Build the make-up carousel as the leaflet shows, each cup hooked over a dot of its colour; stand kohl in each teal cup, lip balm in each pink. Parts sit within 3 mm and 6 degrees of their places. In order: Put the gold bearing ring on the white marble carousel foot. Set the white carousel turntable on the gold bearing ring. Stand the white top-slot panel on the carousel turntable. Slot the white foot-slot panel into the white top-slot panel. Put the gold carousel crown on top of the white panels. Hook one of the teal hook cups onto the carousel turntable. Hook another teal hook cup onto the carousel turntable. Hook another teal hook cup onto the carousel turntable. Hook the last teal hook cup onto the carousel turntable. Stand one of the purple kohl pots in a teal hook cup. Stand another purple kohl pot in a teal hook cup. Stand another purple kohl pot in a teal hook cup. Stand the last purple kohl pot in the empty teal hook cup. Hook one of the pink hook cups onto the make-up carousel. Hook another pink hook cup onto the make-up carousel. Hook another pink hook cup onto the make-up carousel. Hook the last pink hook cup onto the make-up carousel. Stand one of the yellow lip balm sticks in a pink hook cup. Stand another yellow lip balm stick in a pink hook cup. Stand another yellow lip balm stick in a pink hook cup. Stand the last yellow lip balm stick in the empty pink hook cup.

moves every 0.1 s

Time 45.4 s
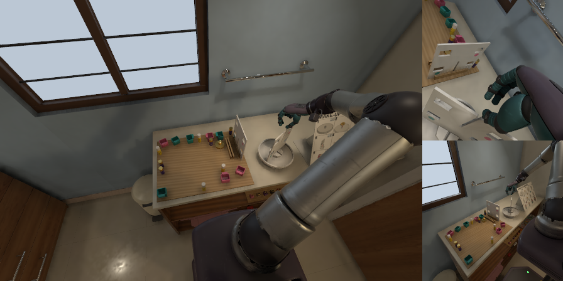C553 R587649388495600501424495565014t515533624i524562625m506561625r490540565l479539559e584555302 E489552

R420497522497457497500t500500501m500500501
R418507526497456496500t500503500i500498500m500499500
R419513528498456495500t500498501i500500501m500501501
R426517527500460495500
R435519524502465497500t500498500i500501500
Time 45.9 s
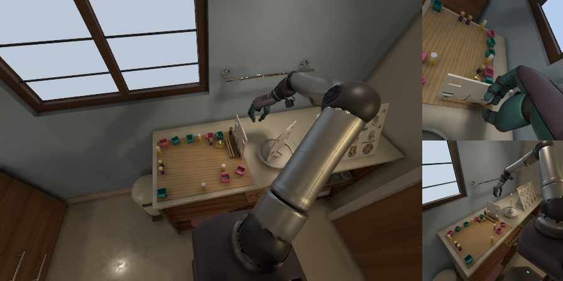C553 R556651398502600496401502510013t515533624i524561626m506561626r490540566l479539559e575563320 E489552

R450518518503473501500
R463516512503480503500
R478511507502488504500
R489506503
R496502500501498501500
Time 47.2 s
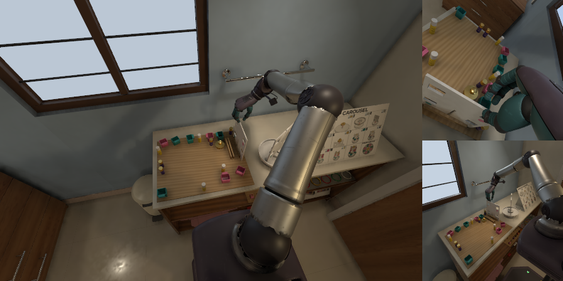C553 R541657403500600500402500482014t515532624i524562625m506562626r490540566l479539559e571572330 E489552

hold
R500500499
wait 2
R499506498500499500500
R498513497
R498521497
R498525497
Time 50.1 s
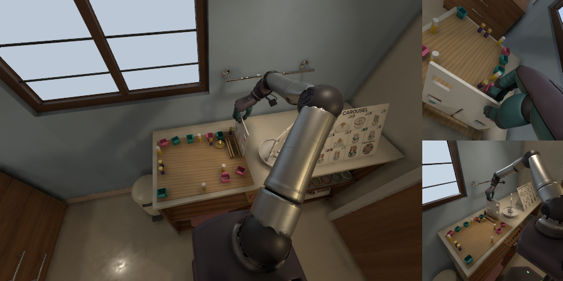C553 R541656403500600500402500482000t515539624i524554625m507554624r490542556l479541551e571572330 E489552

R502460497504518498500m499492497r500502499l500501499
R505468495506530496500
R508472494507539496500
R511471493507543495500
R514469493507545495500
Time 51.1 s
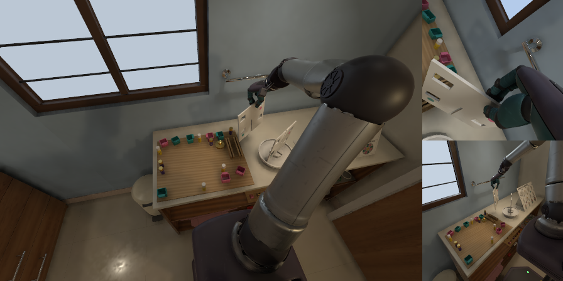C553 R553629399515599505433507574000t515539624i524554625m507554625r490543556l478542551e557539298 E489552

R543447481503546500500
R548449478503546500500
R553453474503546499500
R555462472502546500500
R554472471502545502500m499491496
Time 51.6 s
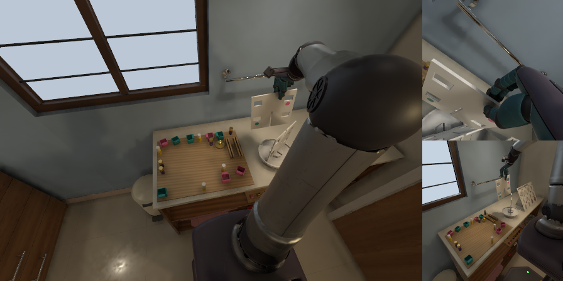C553 R572610390517599499490503599000t515539624i524554625m507554625r490543556l478542551e544532283 E489552

R550484474503544505500
R545493477505542506500
R537499481506538507500
R530501485506533506500
R524502488506528506500
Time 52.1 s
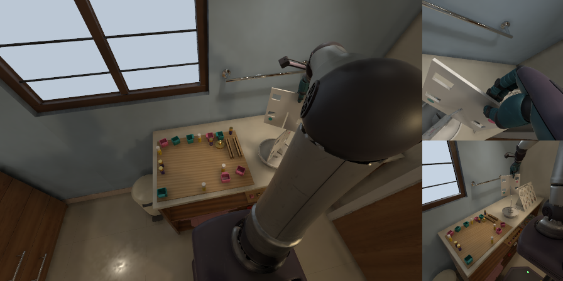C553 R590606381506600498548498587000t515539624i524554625m507554625r490543556l478542551e540530279 E489552

R519503490505523505500
R515503492505519504500
R512502493504515503500
R510502494504513502500
R508501495503510502500
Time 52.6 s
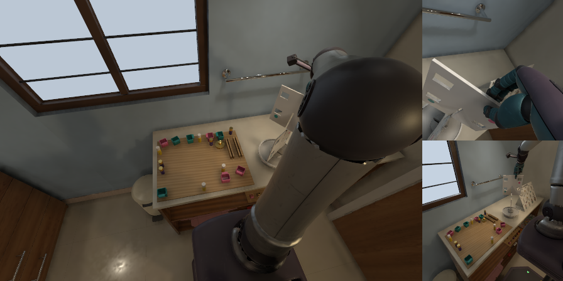C553 R595608379501600503567497574000t515539624i524554625m507554625r490543556l478542551e539530279 E489552

R507501496503509501500
R506501496502507501500
R504501497502506501500
R504500497502504501500
R503500498501503501500
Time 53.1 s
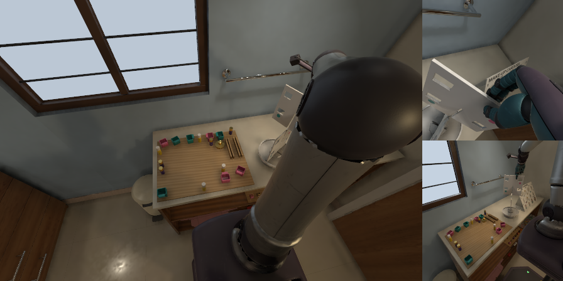C553 R597608378500600507575495567000t515539624i524554625m507554625r490543556l478542551e539530280 E489552

R502499498501502500500
hold
hold
hold
hold
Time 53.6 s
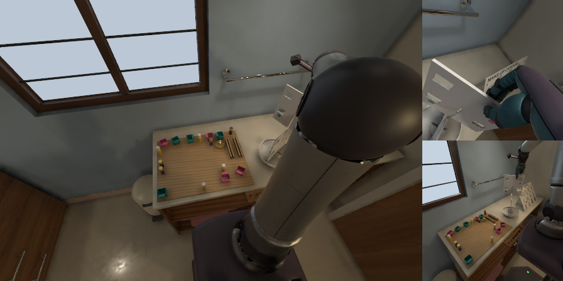C553 R598608378500600507575495565000t515539624i524554625m507554625r490543556l478542551e539530280 E489552

R498501501500498500500
R496502504499497500500
R493504507498495500500i498492497m499491495
R492505509498494499500
R494510508498495499500
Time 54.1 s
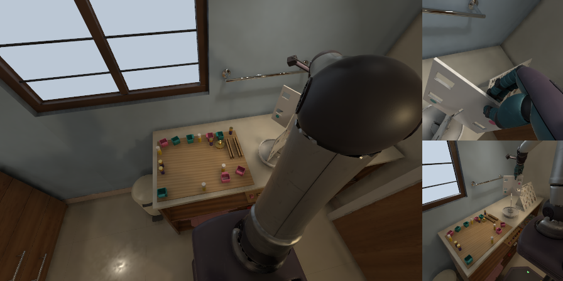C553 R596610380501600505572496569000t516539624i523555625m506553624r490543556l478542551e539531281 E489552

R496516505499496499500
R499522501
R500526499
R501528497
R501530497
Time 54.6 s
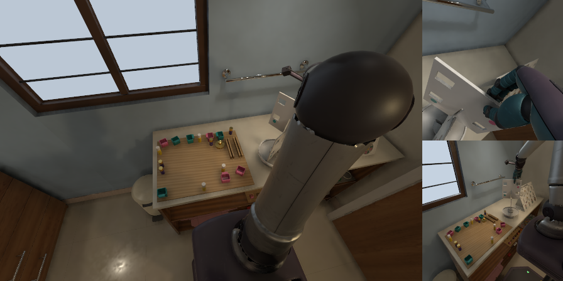C553 R595620381501600504570496571000t516539624i523555626m506553624r490543556l478542551e540532285 E489552

R502529497
R502528497
R502526497
R501523497
R501519497
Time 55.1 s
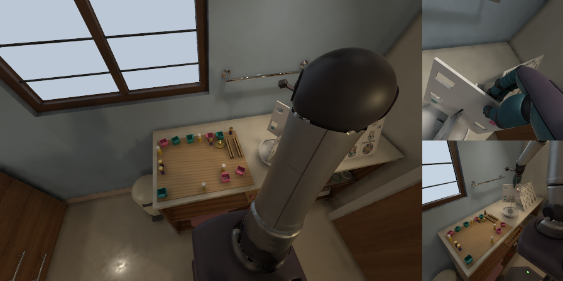C553 R596631380501600504570496571000t516539624i523555626m506553624r490543556l478542551e541533290 E489552

R501516497
hold
R501505498
hold
hold
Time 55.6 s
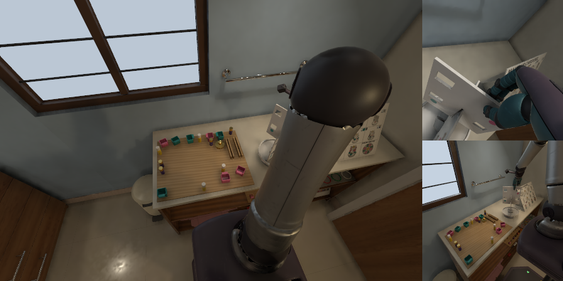C553 R596634380501600504570496571000t516539624i523555626m506553624r490543556l478542551e542534293 E489552

hold
hold
R501500497501498501500
R503501495502496501500
R504502494502496501500
R503504495502497501500
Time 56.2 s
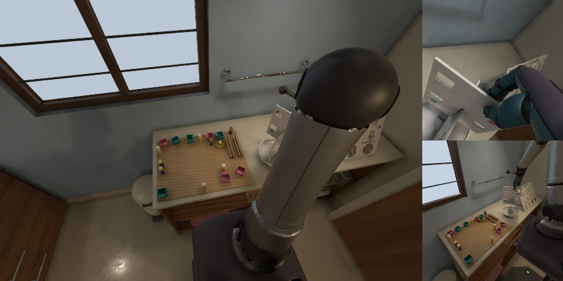C553 R597635379500600506568496573000t516539624i523555626m506553624r490543556l478542551e543534292 E489552

R502505497501498501500
R501506498
R501506498t500516494i499491497
R500506498
R500507498
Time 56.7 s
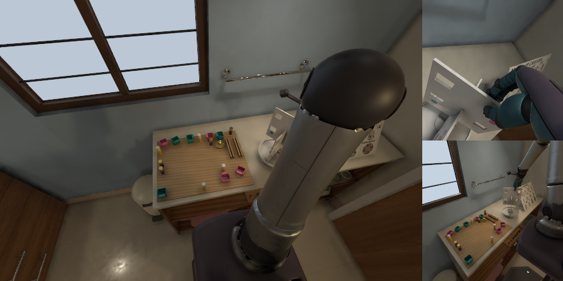C553 R597638379499600506567496574000t515539624i524554626m506553624r490543556l478542551e545534292 E489552

R500507498
R500507498
R500507498
R500507498
R501507498
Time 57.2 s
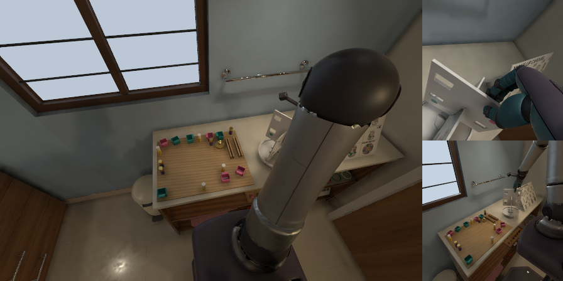C553 R598641378499600506567496574000t515539624i524554626m506553624r490543556l478542551e546535294 E489552

R501506498
R501506499
R500506498
R500506498
R500507498
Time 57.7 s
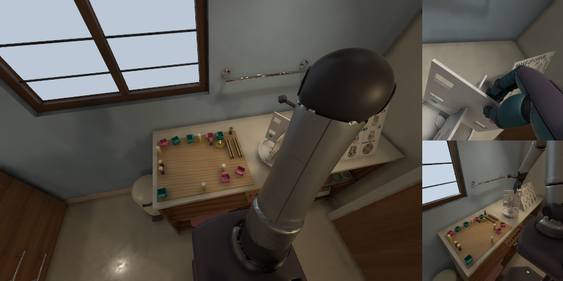C553 R598644378499600506567496574000t515539624i524554626m506553624r490543556l478542551e546536296 E489552

R500507498
R500507499
R500506499
R500506498
R500506498
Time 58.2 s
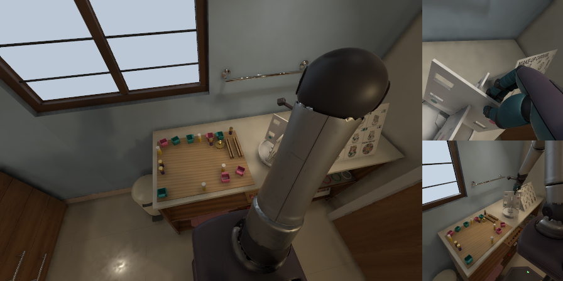C553 R598647378499600506567496574000t515539624i524554626m506553624r490543556l478542551e546537298 E489552

R500507498
R500507499
R500507499
R500507499
R500507498
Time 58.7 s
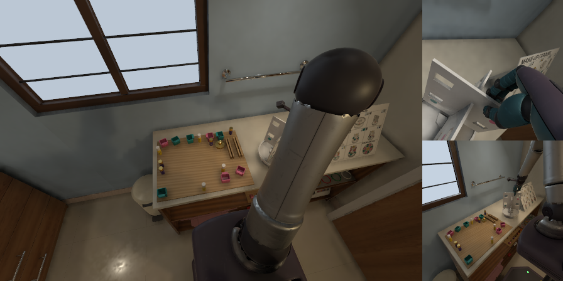C553 R598650378499600506567496574000t515539624i524554626m506553624r490543556l478542551e547538300 E489552

R500507498
R500507498
R499506499
R499506499
hold
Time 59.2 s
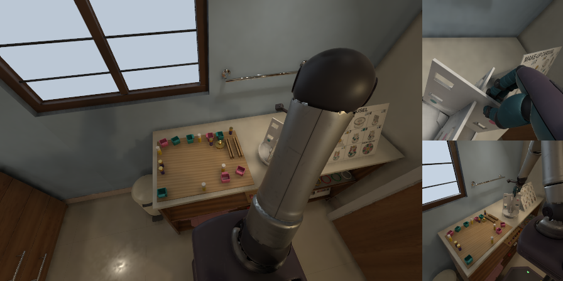C553 R598653378499600506567496574000t515539624i524554626m506553624r490543556l478542551e547539303 E489552

hold
hold
hold
R501501499
R501503499
R501505499501501500500
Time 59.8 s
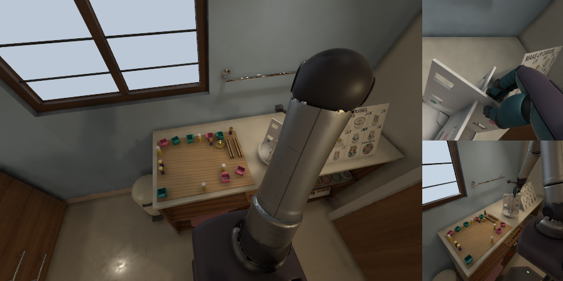C553 R598654378499600506567496574000t515539624i524554626m506553624r490543556l478542551e547539304 E489552

R501506498501502501500
R500506498
R500506499
R500506499500500500500t501517494m499492496
R500507499
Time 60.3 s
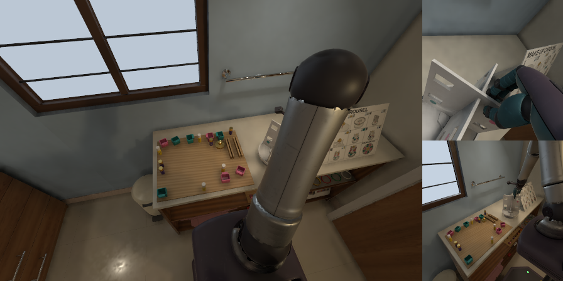C553 R598657378499600507568496573000t515539624i524554626m506553624r490543556l478542551e547540306 E489552

R500507499
R500507499
hold
hold
hold
Rt501513495i498493497m499494497
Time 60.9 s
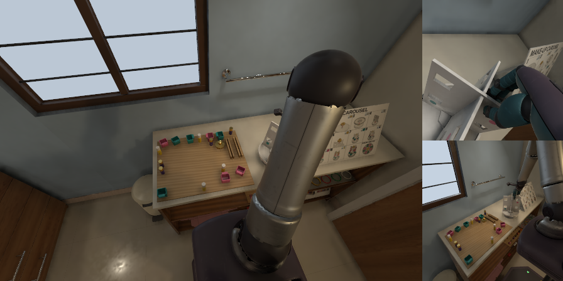C553 R598660378499600507568496573000t515539624i524554626m506553625r490543556l478542551e548542308 E489552

Rt500505498i499497499m500498499
R500499498t500499500i500501500m500501500
Rt500497500i500503500m500503500
Rt500496500i500505500m500505500
Rt500492500i501510500m500509500r500499502l500499501
Rt500494500i500507500m500507501r500498506l500498505
Ri499504500r500498504l500498504
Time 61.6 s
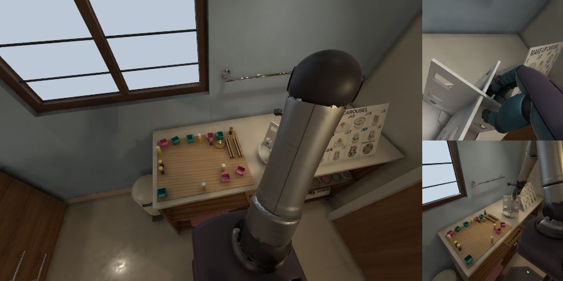C553 R598660378499600507568496573017t515531624i525564626m506562625r490542558l478540552e548541308 E489552

Ri499500500r500498507l501499506
R500493499
R499485499r500499505l501500504
R492474500500501501500r500500502
R482467500499501502500t500496500i500504500m500505500
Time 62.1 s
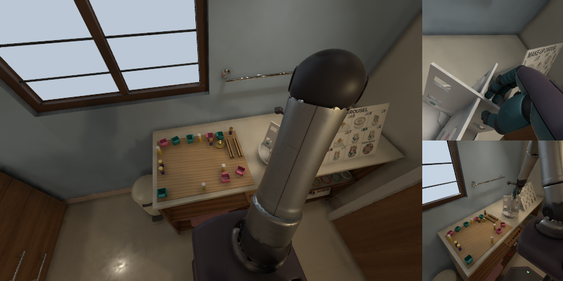C553 R598657378499600507568496573018t515530624i524564626m506563626r490540565l479539559e547540305 E489552

R461470503497503505500t500491500i500509500m500509500
R442479505496505507500
R427496508496508508500
R421512510497511508500
R421525513497512506500
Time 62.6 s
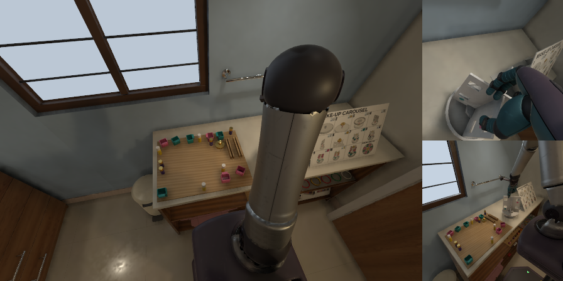C553 R579649380491600504572504569036t515521624i524572626m506572626r490540566l479539559e532537301 E489552

R423534515498512504500e441521526
R425539518498510501500
R427543519498508500500
R429545521498507498500
R431547522498506497500
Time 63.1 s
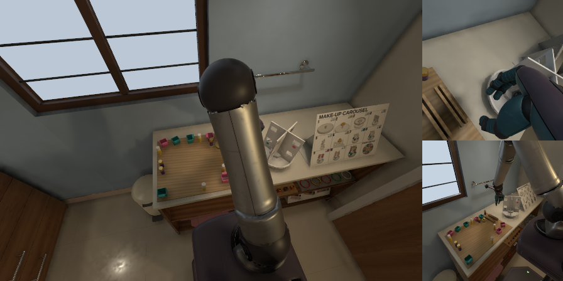C553 R546665387488599501582509556036t515521624i524573626m506572626r490540566l479539559e508548312 E489552

R434549524498506496500
R437551525498506495500
R445550525499507494500
R454547524500507494500
R468539520500507494500
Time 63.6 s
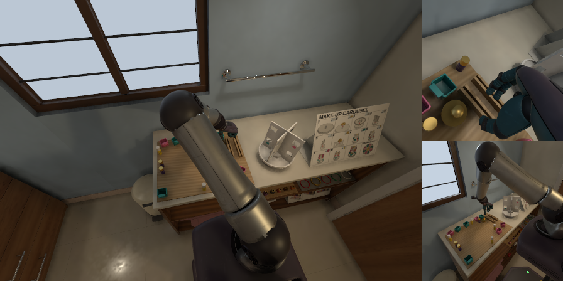C553 R522685398496600500587504548036t515521624i524573626m506572626r490540566l479539559e485571320 E489552

R479530516501506495500
R489519510
hold
R499503501500501500500
hold
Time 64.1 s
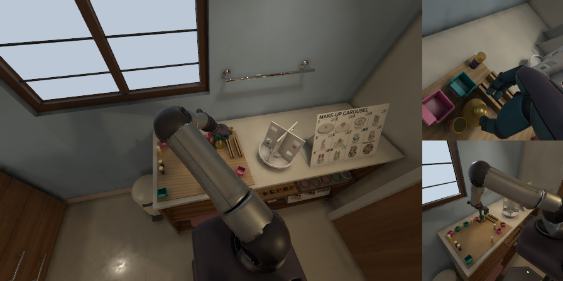C553 R517693402500600500590500544036t515521624i524573626m506572626r490540566l479539559e479582323 E489552

hold
R501499499
R501503499t500502500i500498500m500498500
R501510497t500507499i500496499m500496499r500500499l500500499
R502519497t500502500i500498500m500499500r500500501l500500501
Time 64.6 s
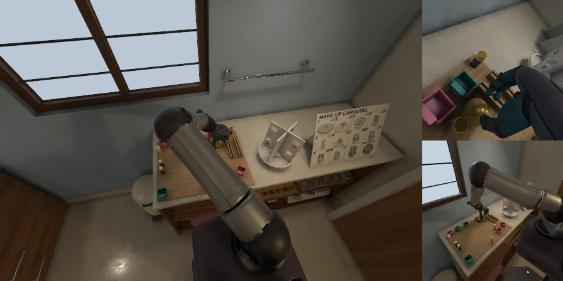C553 R516695402500600500590500543030t515525624i524570625m506570625r490540565l479539559e479583323 E489552

R502524497t500505499i500497499m500497499r500500499l500500499
R502522498t500506500i500491500m500491500r500500501l500500501
Rt500502500i500496500m500497500
R501506499t500502500m500499500r500500499l501500500
Rt500508499i499497499m500498499r500500497l501500497
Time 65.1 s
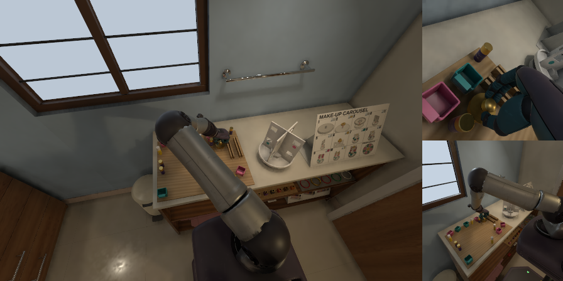C553 R517701401500600500590500543022t515528624i524565625m506565625r490540565l479539559e478588325 E489552

Rt500509498i499496499m500496499
Rm500496499r500500497
Rt501507498i500495499m500496499r500500497l500500498
Rl500500498
Rr500500497l500500498
Rt501508498m500496499r500500497l500501498
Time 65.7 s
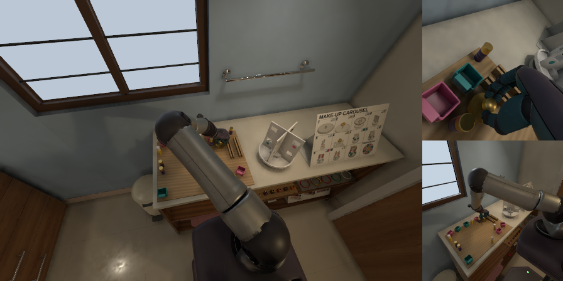C553 R517702401500600500590500543017t515531624i524563625m506564625r490540560l479539555e478588325 E489552

hold
Rr500501498l500501498
hold
R502500499
Rr499501499l500501498
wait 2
R502490498499499500500i499496499r500501499
R502480497498498500500
